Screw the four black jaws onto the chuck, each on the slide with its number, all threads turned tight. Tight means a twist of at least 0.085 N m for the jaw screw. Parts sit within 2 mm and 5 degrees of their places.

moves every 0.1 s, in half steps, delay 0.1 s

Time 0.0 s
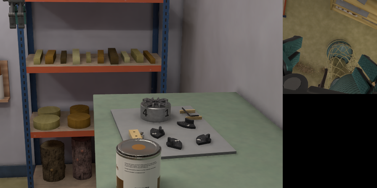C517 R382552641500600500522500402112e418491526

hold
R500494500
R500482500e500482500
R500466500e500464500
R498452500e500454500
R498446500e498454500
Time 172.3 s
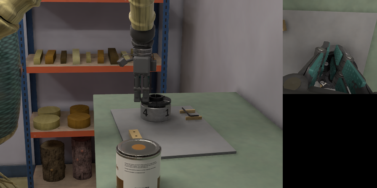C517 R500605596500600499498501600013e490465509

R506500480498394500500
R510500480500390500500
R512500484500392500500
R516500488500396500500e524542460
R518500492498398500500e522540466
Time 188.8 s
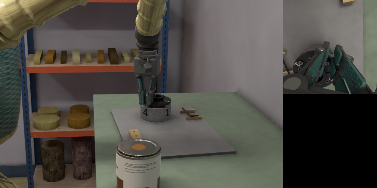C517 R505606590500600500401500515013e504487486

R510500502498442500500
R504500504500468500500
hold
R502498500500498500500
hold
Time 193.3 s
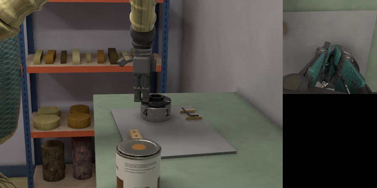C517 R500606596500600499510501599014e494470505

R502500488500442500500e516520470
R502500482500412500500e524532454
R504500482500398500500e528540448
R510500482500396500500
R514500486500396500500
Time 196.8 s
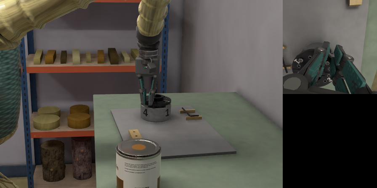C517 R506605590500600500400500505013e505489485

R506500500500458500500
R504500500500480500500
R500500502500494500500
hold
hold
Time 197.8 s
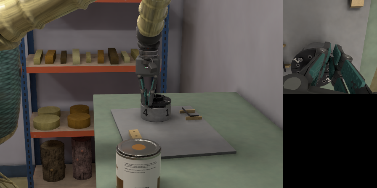C517 R505606590500600500402500518009e505489485

R482500510500602500500
R484500514500604500500
R486500518500606500500
R490500520502604500500
R492500520502600500500e470454552
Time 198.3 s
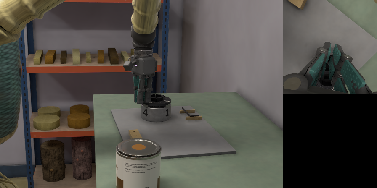C517 R501606593500600499459501591009e500478495

R496500518500582500500
R498498514500556500500
R500498506502520500504
R498498498502482500500
R500500490500444500500
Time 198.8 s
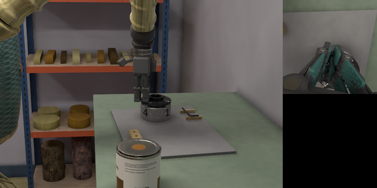C517 R500606596500600500508500600013e494470505

R502502484500414500500
R506500480500398500500
R510500482500394500500
R514500484500396500500
R516500488500398500500
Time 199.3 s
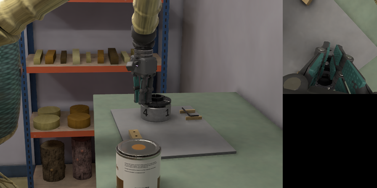C517 R502606592500600500431500572013e501480493

R518500492500398500500
R518500496498400500500
R516500498498408500500
R512500500500430500500
R506500502500458500494
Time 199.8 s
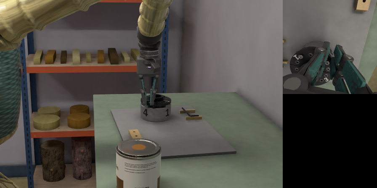C517 R506606590500600500400500492013e506491484

R500500500500498500500
R492500500500536500500
R486500502500570500500
R482500504500592500500
R480500508500602500500
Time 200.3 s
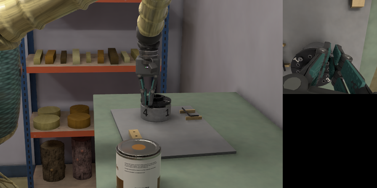C517 R505606590500600500401500517009e505490485

R482500512500602500500
R484500514500602500500
R486500518500602500500
R490500518502600500500
R494500520502594500500
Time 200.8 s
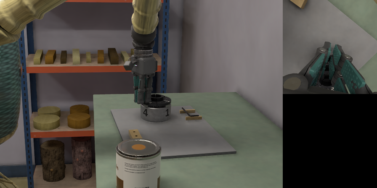C517 R501606593500600499457501590009e500479495

R496500516500574500500
R498500512500550500504e482476530
R500500504502514500500e492490510
R500500498502478500500
R502500490500444500500
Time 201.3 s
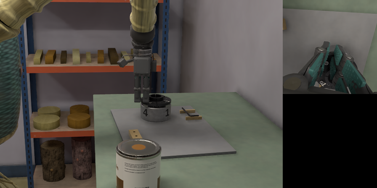C517 R500606596500600500499500600013e495472503

R506500484500418500500
R508500484500404500500
R510500486500400500500
R512500488500402500500
R514500490498402500500
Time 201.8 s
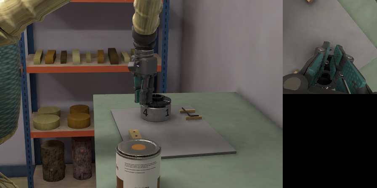C517 R502606592500600500428500569013e501481492

R514500494498406500500
R514500498500412500500
R512500500500432500500
R506500500500456500487
R502500500500484500500
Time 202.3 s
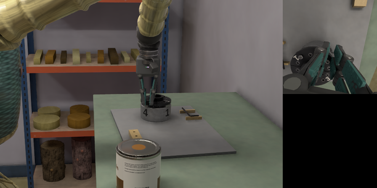C517 R506606591500600500400500501013e506491485

R498500500500510500500
R494500502500534500500
R490498502500552500500
R502500500500490500500
hold
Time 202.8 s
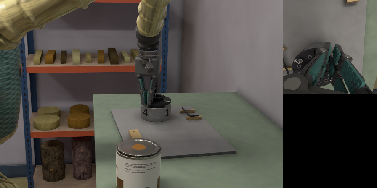C517 R505606591500600500402500518008e505489486

R502500500
hold
hold
R498500500500508500500
R496500500500518500500
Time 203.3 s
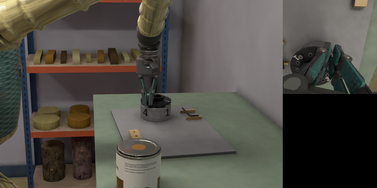C517 R506606591500600500400500504008e506491485

R496500500500522500500
R496500502500518500500
R498500500500510500500
hold
hold
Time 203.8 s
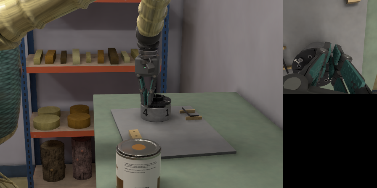C517 R505606591500600500401500517008e505489486

R498500500500502500510
R498500500500502500505
hold
R500500502
R500494502
R500486500
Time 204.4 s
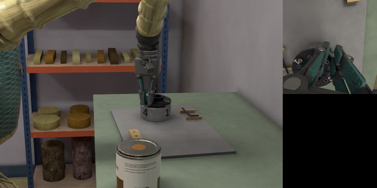C517 R505606591500600500402500518013e505489486

R496476488500506500500
R492468468500516500500
R488470442500528500500
R482484418500538500500
R478494404500546500503
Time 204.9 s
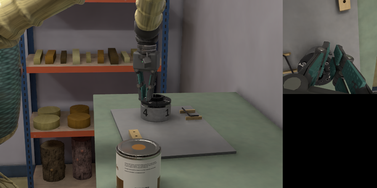C517 R503600584500600500404500529013e502484478

R478500398500550500500
R478500396500552500500
R478500398498552500500
R478500398498552500500
R480502398498552502500
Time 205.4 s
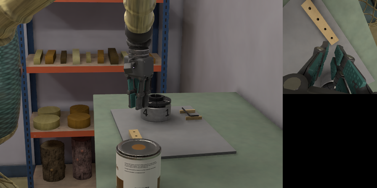C517 R498599557501600501427500569016e491478454

R480512400500552502503
R482530400500550500500e458518414
R484546410498546500500e472528430
R488556430498538500500
R494552454498524500500
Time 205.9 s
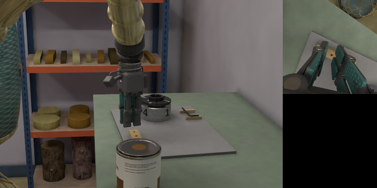C517 R493605531501600501466499594019e480481430

R496534478498512500500
R498514494
hold
hold
hold
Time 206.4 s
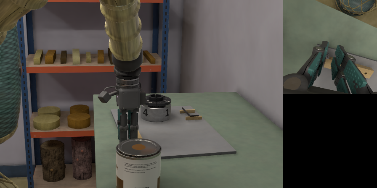C517 R491613524501600500478500597019e479485427

hold
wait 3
R500502500
R498506500
R498514500
R500520502
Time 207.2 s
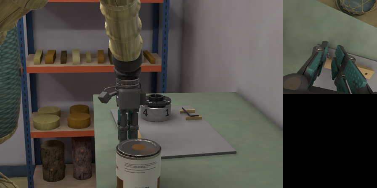C517 R491613524501600500477500597019e480485427

R500524502
R498524500
R500516500
R500508500
hold
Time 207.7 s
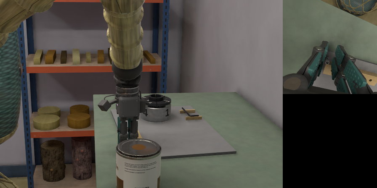C517 R492619524501600500477500597019e483487429

hold
R498500502500502500488
hold
hold
hold
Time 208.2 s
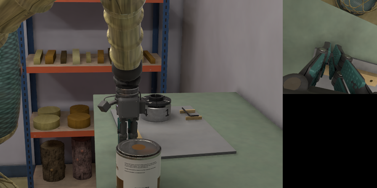C517 R491619524501600500478500598009e483488429

hold
hold
R500490500
R500478500
R500452502
R500428508
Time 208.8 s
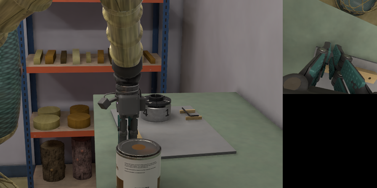C517 R491616524500600500478500598008e482487428

R500416528
R504418554
R510442586
R512470610498498502500e546470604
R512490622
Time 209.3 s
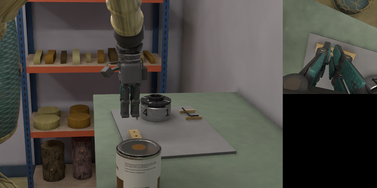C517 R493597538501600500478500598008e478475434

R512498624
R510500622
R510502622
R512502624
R512502624
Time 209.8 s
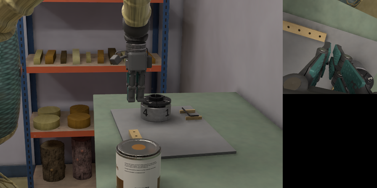C517 R496596570500600499478501597008e491471468

R512502622
R512502620
R512506614
R510512602
R506512570
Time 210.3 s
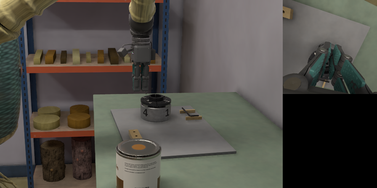C517 R499597602500600499477501597008e497474498

R504508538
R502502512
R500502502
hold
hold
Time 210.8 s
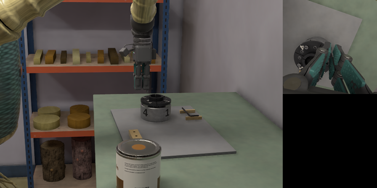C517 R500599609500600499478501597008e498477508

R500500500
hold
hold
R500500498
hold
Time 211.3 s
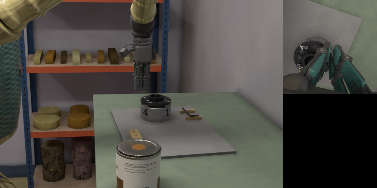C517 R500599609500600500478500597008e498477507

hold
hold
R500502500
R500506500
R500508500
R500510502502502500500
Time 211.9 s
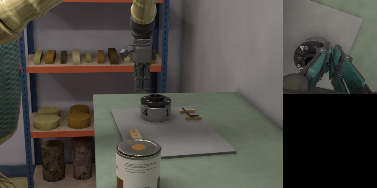C517 R500600609500600500478500597008e499477507

R500510502
R500510500
R498508500
R498508500
R500510500
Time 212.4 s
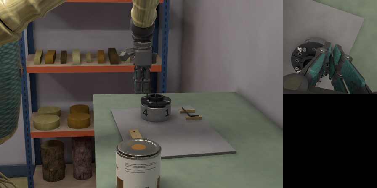C517 R500602609500600500478500598008e499478508

R500510500
R500510500
R500510500
hold
R500502500
